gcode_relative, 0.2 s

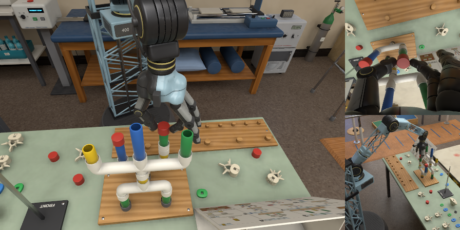R 803 -178 1010, 1 1 -100, 61 79 1, 32, tips 0 -27 176, 30 94 176, 0 29 178, -30 95 176. Base. Camera 1156 -356 1421, -63 37 -69, 49 87 2

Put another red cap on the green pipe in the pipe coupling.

G91 G1 X0.1 Y0.6 Z14.2 A0.0 B0.0 C0.0 S42.9
M100 (thumb) 0.0 -7.9 0.0
M100 (index) 0.0 8.0 -4.5
M100 (middle) 0.0 6.5 0.0
M100 (ring) 0.0 7.9 -4.0
